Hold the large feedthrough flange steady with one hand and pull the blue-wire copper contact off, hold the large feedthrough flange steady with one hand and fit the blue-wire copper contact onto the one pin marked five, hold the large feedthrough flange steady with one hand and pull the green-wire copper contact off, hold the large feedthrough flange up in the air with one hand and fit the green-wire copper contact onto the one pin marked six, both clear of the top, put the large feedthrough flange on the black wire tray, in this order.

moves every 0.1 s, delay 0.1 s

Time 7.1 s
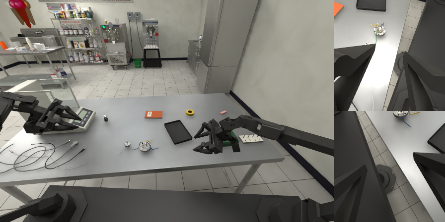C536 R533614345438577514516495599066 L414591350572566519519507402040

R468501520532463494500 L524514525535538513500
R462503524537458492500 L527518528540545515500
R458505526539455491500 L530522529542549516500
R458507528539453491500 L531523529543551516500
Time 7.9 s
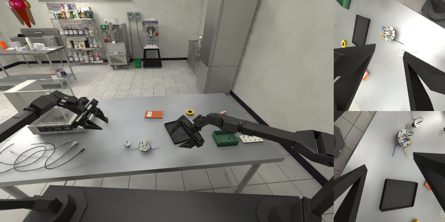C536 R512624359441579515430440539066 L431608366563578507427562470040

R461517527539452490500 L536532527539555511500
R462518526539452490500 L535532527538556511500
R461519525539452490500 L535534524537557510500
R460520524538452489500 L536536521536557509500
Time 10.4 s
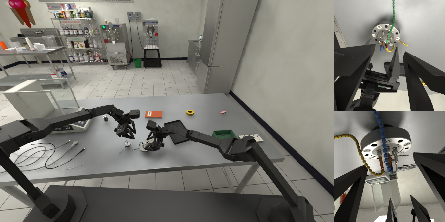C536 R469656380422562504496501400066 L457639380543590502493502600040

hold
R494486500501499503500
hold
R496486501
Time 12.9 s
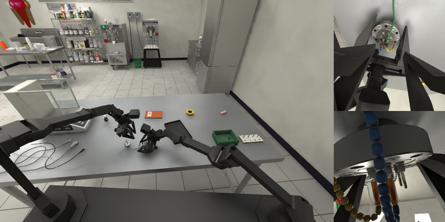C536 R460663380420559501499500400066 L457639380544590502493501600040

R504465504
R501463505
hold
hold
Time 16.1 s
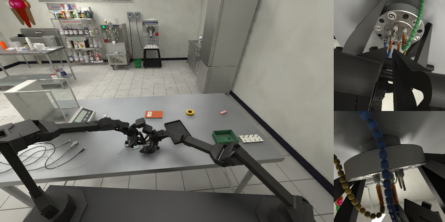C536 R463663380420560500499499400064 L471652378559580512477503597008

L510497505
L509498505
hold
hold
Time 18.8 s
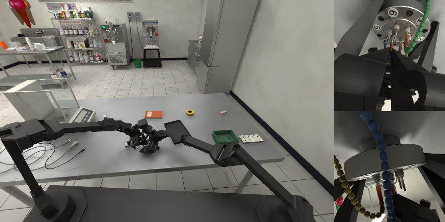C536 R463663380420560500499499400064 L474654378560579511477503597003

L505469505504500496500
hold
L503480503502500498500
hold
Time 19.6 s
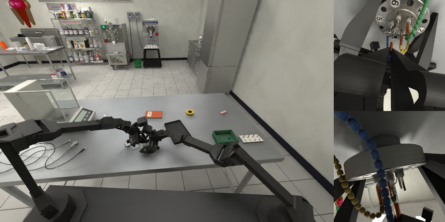C536 R463663380421561500500499400064 L474650378560579511477503597003

L499484500503499498500
L494486496502498498500
L492487494
L492490494
L495489497
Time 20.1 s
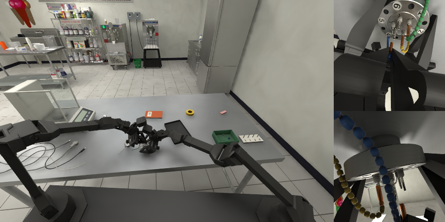C536 R463663380421561500500499400064 L472650377560579512477503597003

hold
hold
hold
hold
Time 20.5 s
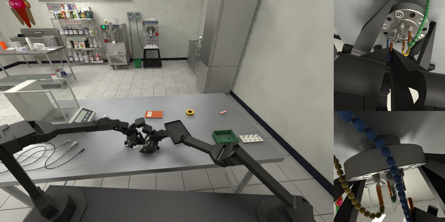C536 R463663380421561500500499400064 L471650376560579512476504597003

hold
hold
L502494502
L503500501
L503501501
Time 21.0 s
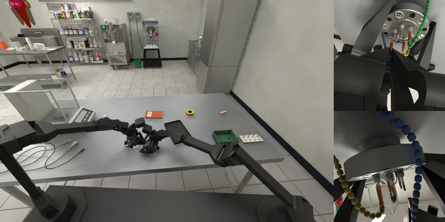C536 R463663380421561500500499400064 L471650376560579512476503597003

hold
hold
hold
hold
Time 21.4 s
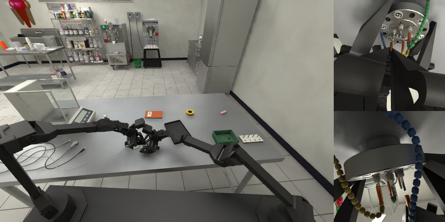C536 R463663380421561500500499400064 L471651376561578513476502597003

L500498501
L499499502
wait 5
L500499500
L500500500
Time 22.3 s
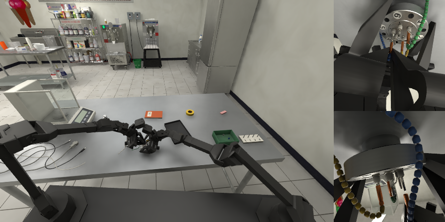C536 R463663380421561500500499400064 L471651376561578513476502597003

L500501500
L500501501
L500501501
L500501501
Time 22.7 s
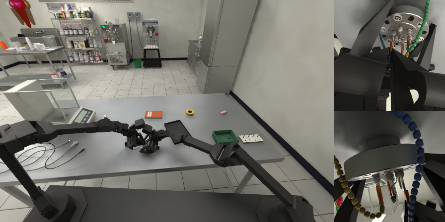C536 R463663380421561500500499400064 L471652376561578513476502597003

L500502500
L499502500
hold
hold
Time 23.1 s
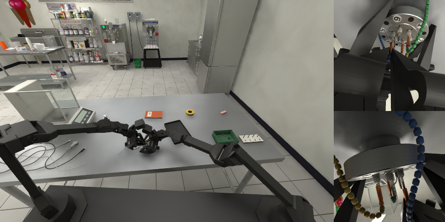C536 R463663380421561500500499400064 L471652376561578514476502597003

L501500501500500501500
L502501502499500502500
L501505500498500503500
L500509499
L500511498499501502500
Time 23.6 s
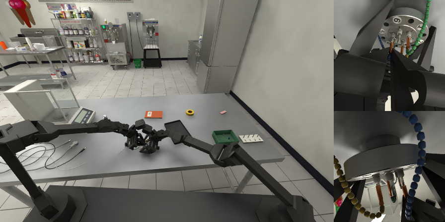C536 R463663380421561500500499400064 L471653376560579513475503597003

L499512497
L499510497499501501500
R498485503 L499509497
L500504497500501501500
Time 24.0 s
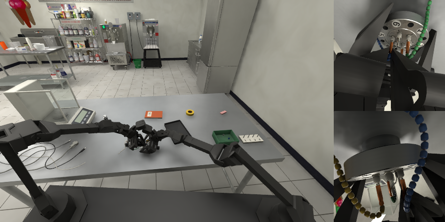C536 R464663380421561500499499400064 L472654376559579512476503597003

L500499498501500500500
L501494499502500499500
L502490499
L502489499502500498500
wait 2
L502491500
L501493501502500499510
L501493502502500499506
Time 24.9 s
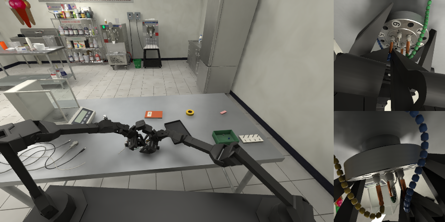C536 R463663380421561500500499400064 L471654376560579513476503597003

hold
hold
L501492502
L499486502
L496478502502499498500
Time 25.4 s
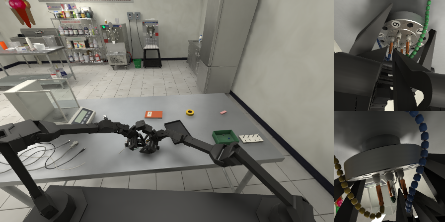C536 R463663380421561500500499400064 L471654376559579513476502597008

L493470502
L492464504504499497500
L494468504
hold
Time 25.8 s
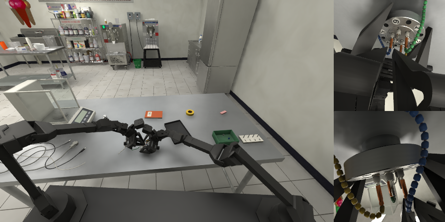C536 R463663380421561500500499400064 L469651376559579513475503597008

hold
hold
L496488511501501503500
L490492517499501507500
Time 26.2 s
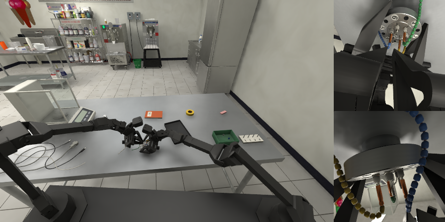C536 R463663380421561500500499400064 L468649376559579514475502597008

L492497518499501507500
L498504514500500505500
hold
L506498505
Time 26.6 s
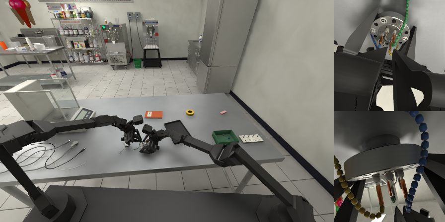C536 R463663380421561500500499400064 L465649379553584511476503597008

hold
hold
hold
L506494506
L508497506
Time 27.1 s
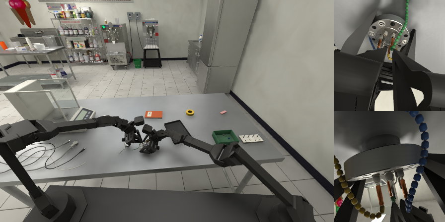C536 R463663380421561500500499400064 L466651380552585511476503597008

L507502504
L506506502
L505508501
L504509500
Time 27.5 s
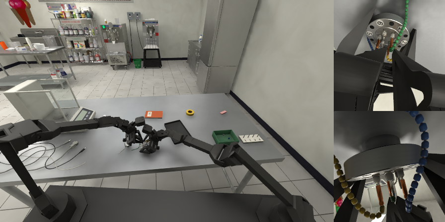C536 R463663380421561500500499400064 L467652380553584512476502597008

hold
L503502500
hold
hold
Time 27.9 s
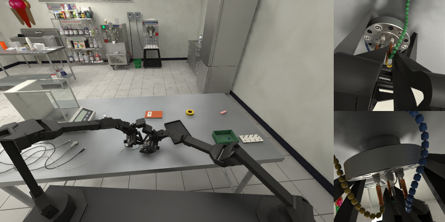C536 R463663380421561500500499400064 L468655380553584512476502597008

hold
L502498500500500499492
hold
R498485502
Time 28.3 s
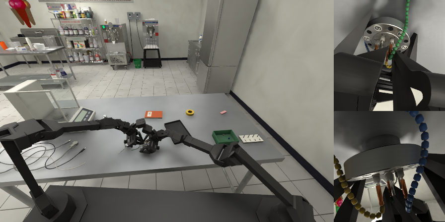C536 R463663380421561500500499400064 L468655380553584512476502597003

hold
L502497500
L502494501501500499500
L502492503502500499500
L501491503
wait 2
L502484504503500498500
L503477505504500497500
L503472505504500496500
L504468506505499496500
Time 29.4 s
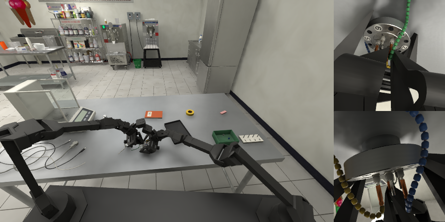C536 R463663380421561499500499400064 L468655380553584511476502597003

L504467506
R499483504 L504469507505499496500
R497473504502500504500 L503475505504500497500
R496462505503501506500 L503482503502501498500
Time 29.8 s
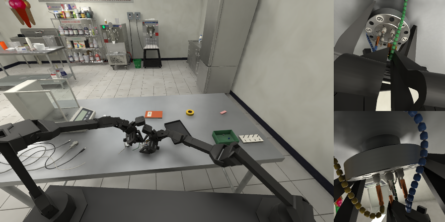C536 R463663380420561499500499400064 L468651381554583513475501597003

R496460505
R495459505504501506500 L502484504503500498500
L502484505
hold
hold
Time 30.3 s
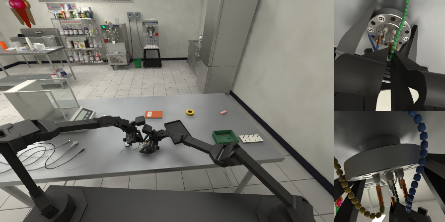C536 R463663380421561499500499400064 L468651380553584512476502597003

R499454504504501507500 L507482503
R504450503504501508500 L512479500
R512451500 L521475495504500497500
R520451497 L529474490
R528452494 L536477487504501497500
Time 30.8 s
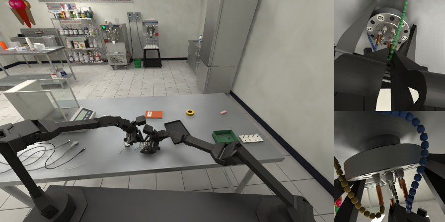C536 R464663379420560499500499400064 L469650379553584512474502597003

R533452491 L540482486503501498500
R535453490504503508500 L543485485
R536454490 L544489484
R534453489 L542488484
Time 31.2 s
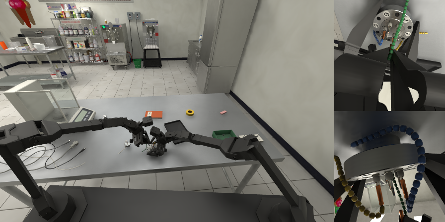C536 R475663375420560499501500400064 L480647374553584512475502597003

R532454489 L539483485
R527453490 L532474489
R521449492502501505500 L525466492504501497500
R515444494 L519461494
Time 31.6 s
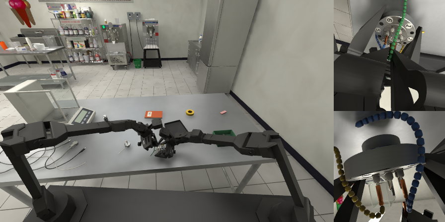C536 R487659370419559501500500400064 L491645368553584512475502597003

R511441495 L515459495503500498500
R509440495 L513456495
R507442496 L511456494
R505447497 L510459495
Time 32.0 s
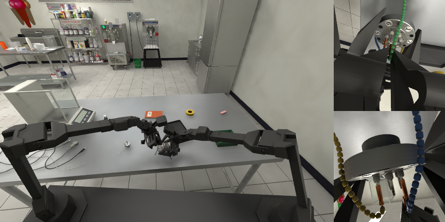C536 R491650368419558501499499400064 L496638366552585512475502597003

R504454499 L508464496
L506470498
hold
R500469501
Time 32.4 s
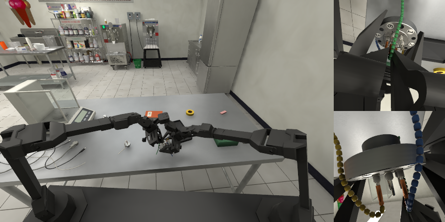C536 R493644367419558500499500400064 L498633364552585512475501597003

hold
L503478500503500496500
hold
hold
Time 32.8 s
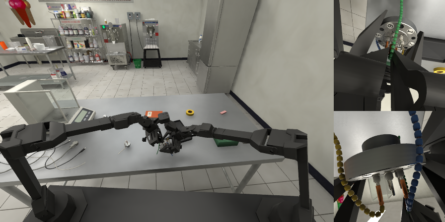C536 R493644367419559500499500400064 L498633364551585512475501597003

hold
hold
hold
L503478500
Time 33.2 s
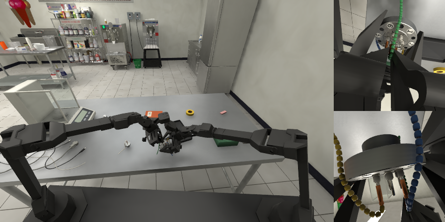C536 R493644367419559500499500400064 L498633364551585513475501597003

hold
hold
hold
hold
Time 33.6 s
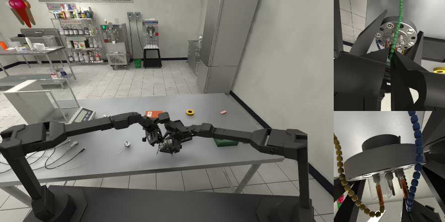C536 R493644367419559500499500400064 L498633364551585513475501597003

hold
hold
hold
hold
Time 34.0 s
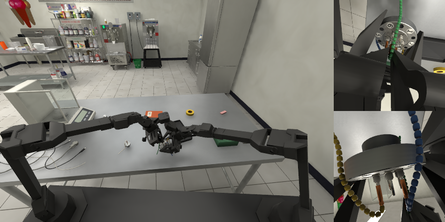C536 R493644367419559500499500400064 L498633364551585513475501597003

hold
R498470502 L506484502503501497500
R497471502 L509489503
L509491503
L508493503
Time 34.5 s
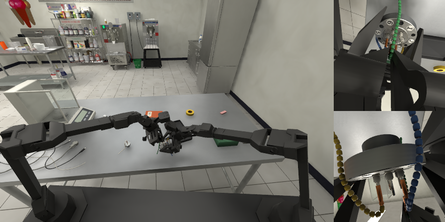C536 R493644367419559500499500400064 L498632365552585513475500597003

hold
hold
hold
hold
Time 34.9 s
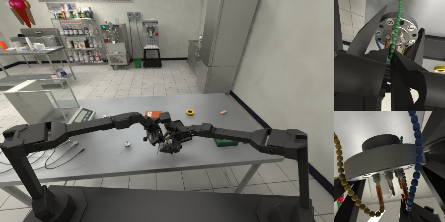C536 R493644367419559500499500400064 L499633365552585513476500597003

hold
hold
L503491501
R497472503 L501492500
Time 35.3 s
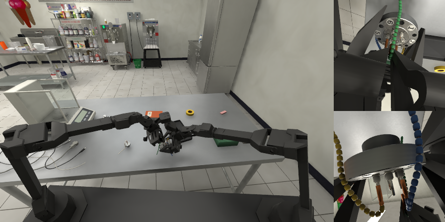C536 R493644367419559500499500400064 L499633365552585513476500597003

hold
hold
hold
hold
hold
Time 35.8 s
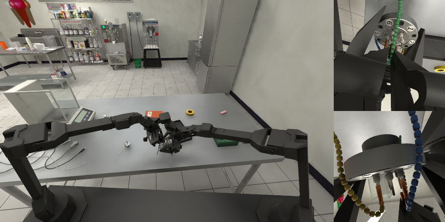C536 R493644367419559500499500400064 L499633365552584513476500597003

hold
L500492499
L500494500
L500495500
L500495500
hold
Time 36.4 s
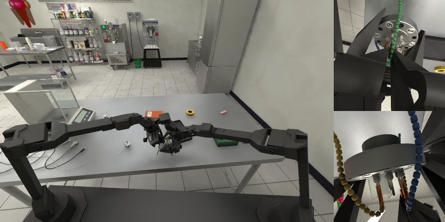C536 R493644367419558500499500400064 L499634365552584513476499597003

L500495500
L500495500
hold
hold
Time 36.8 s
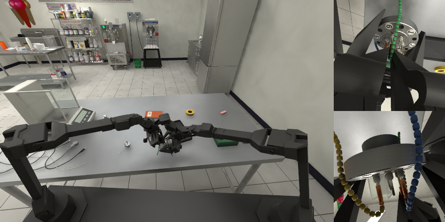C536 R493644367419559500499500400064 L499634365552584514476499597003

hold
R496469502 L501496502500500499500
R496467502504500506500 L502499503499500500500
R496464502 L501505502499500501500
R496461502 L500511502499500502500
R495458501504501507500 L499513501499500502500
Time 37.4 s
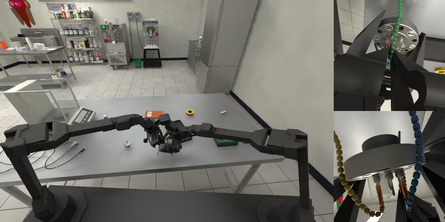C536 R493644367419559500500500400064 L499635365552584513476500597003

R495455501504501508500 L498514502
L498511501
R494455501 L498509500
R493462500503501507500 L497505499499500501500
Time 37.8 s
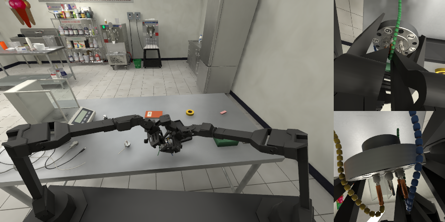C536 R494644368419559501500501400064 L499637365552584513476500597003

R494468500502501506500 L498499499500500500500
R494470500 L497492499501500499500
R495471500 L497486499502500498500
L497485499
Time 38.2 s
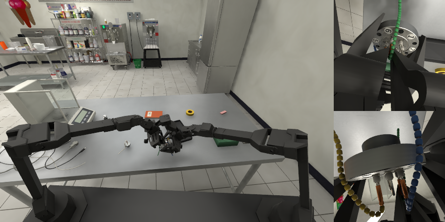C536 R493644368419559501500500400064 L499637365552584513476500597003

hold
R496473501 L498486500
hold
hold
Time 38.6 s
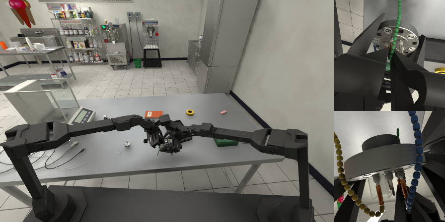C536 R493643367419558500499500400064 L499636365552584513476500597003

hold
R497473502 L500488501
L501490501501500498510
R498473503 L502490501501500498506
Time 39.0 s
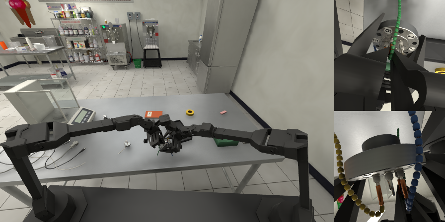C536 R493643367419558500499500400064 L499636365552584513476500597003

hold
hold
L503489500
R498473503 L502483501502501497500
L501476502503500496500
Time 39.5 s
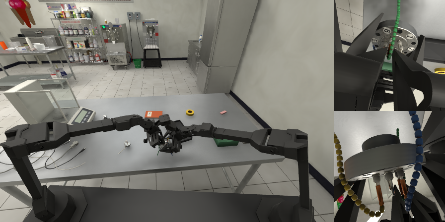C536 R493643367419558500499500400064 L499636365552584513476500597008

L499471502
L496466502503500496522
L490463500
L484463498502499497500
L477460496502500497500
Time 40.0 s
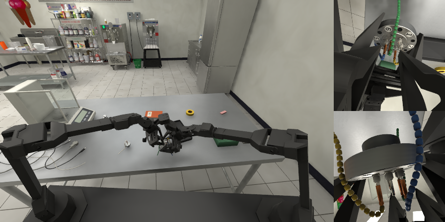C536 R493643367419558500499500400064 L498633365552584513476500597030

L472460494
L473463494
L477468494
L485476495
